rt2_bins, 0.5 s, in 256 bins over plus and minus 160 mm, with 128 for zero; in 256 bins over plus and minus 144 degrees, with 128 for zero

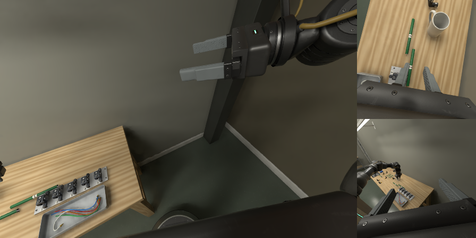R 380 -85 1534, 42 86 -27, 91 -42 8, 110. L 401 757 1049, -12 39 -91, 95 31 1, 36. Base. Head -9 47. Camera 127 -12 1629, 68 -11 -73, -16 -99 0

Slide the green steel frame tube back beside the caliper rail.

0 129 132 128 128 128 129 0 120 133 129 128 128 129 172 128 128 128 128 128
